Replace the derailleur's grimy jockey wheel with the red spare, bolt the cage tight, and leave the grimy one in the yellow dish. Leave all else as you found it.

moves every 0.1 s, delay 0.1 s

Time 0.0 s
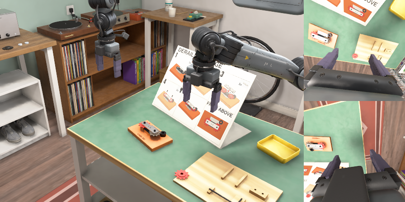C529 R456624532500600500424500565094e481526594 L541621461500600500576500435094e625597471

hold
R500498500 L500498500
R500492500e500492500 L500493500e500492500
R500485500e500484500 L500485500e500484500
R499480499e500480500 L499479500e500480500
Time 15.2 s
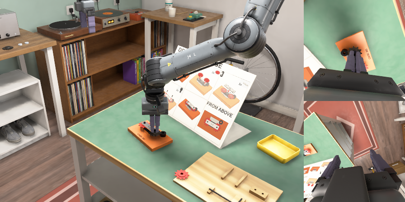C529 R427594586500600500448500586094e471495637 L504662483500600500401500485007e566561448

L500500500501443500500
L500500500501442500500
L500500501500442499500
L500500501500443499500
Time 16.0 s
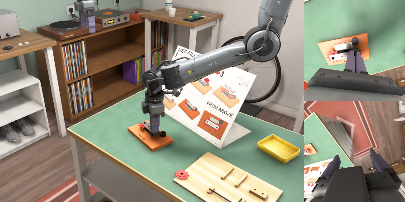C529 R427594586500600500448500586094e471495637 L504662483500600500546500411007e585570469

L500500501500443500500e507502520
L500500502500442500500
L500500502500443500500
L500500502500443500500
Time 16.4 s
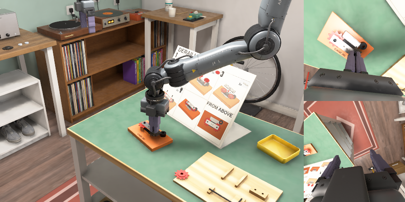C529 R427594586500600500448500586094e471496637 L504662483500600500598500481007e587571479

L500500502500444500510
L500500502500453500507
L500500502501465500500
L499500502501481500500
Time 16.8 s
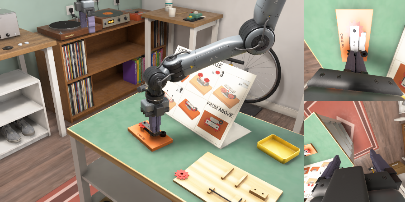C529 R427594586500600500448500586094e471496637 L504662483501600500586500550009e585570486

hold
L499499499499500501500
hold
hold
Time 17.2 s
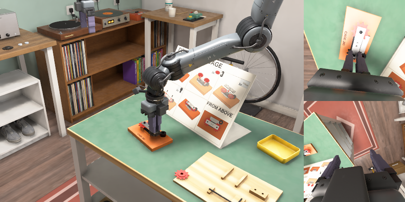C529 R427594586500600500448500586094e471496637 L504662483500600500576500565014e584569489

hold
hold
hold
L499500500500515500500e502501490
L499500500500531500500
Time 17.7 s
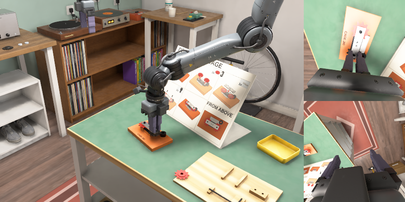C529 R427594586500600500448500586094e471496637 L504662483500600500577500564014e585569489

L500500499500543500500
L500500500500553500500
L500500500500557500500
L500500499501557500500
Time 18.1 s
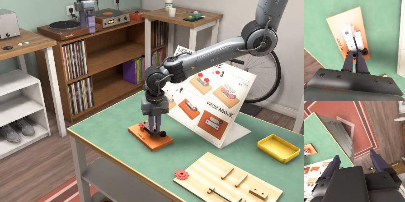C529 R427594586500600500448500586094e471495637 L504662483500600500600500506014e586570481

L501500500501557500500
L500500500501558500500e494499475
L500500500501558500500
L500500499500557500500
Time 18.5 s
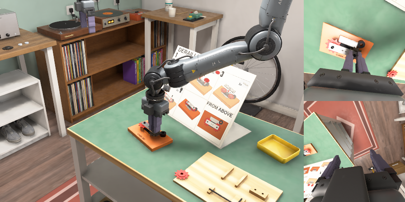C529 R427594586500600500448500586094e471495637 L504662484500600500567500425014e586571470

L500500501500557500500
L499500500501557500500
L499500499501557500500
L500500500500557500500
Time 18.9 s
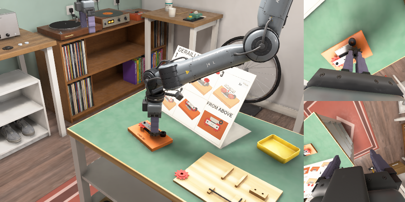C529 R427594586500600500448500586094e471495637 L504662483500600500483500401014e580568460

L500500500500557500500
L500500500500557499500
L500500500500557499500
L499499500501557500500
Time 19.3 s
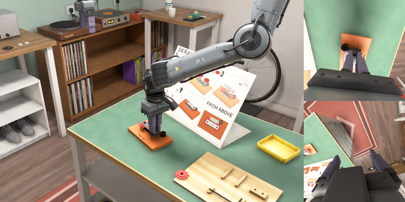C529 R427594586500600500448500586094e471495637 L504662483500600500413500451014e570563451

L500500500501557500500
L500500499500557500500
L500500500500557500500
L500499500500557500500
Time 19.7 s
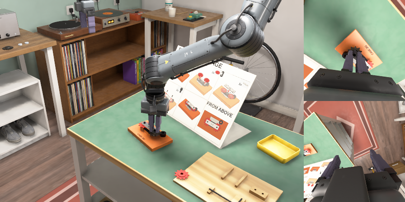C529 R427594586500600500448500586094e471495637 L504662483500600500407500537014e560557444

L500499500500557500500
L499500501500557500486
L499500501500557500500
L500500500501556500500
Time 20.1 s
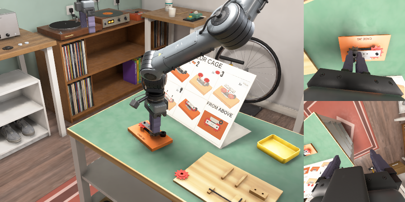C529 R427594586500600500448500586094e471495637 L504662483500600500481500598014e549548442

L500500500500547500500
L500500501500533500500
L500500501500505500500
L500500501500477500500
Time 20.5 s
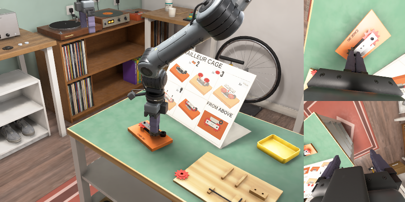C529 R427594586500600500448500586094e471495637 L504662483500600500540500592007e544544442

L500500501500458500500
L500500501501447500500
L500500501501442500500
L500500501500441500500
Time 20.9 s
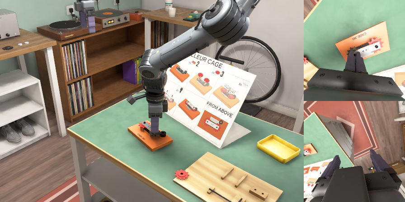C529 R427594586500600500448500586094e471495637 L504662483500600500485500599007e549549441

L500500501500441500500
L500500501501441500500
L500500501501441500500
L500500501500441499500
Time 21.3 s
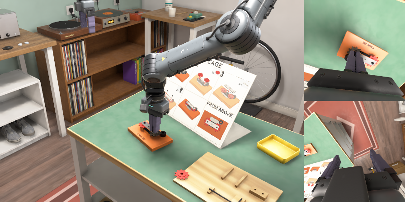C529 R427594586500600500448500586094e471495637 L504662483500600500414500550006e559556444

L500500501500441499500
L500500501501441500500
L500500501501441500500
L500500501500441500500
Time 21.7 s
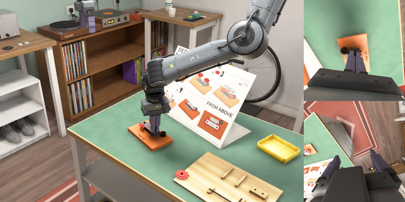C529 R427594586500600500448500586094e471495637 L504662483500600500411500454006e571564451

L500500501500442500500
L500500501501441500500e519510520
L500500501501441500500
L500500501500441500500
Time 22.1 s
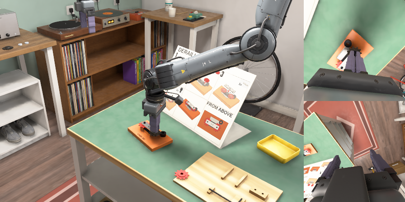C529 R427594586500600500448500586094e471495637 L504662483500600500470500405006e578567458

L500500501500441500500
L500500501501441500500
L500500501501441500500
L500500501501441500500
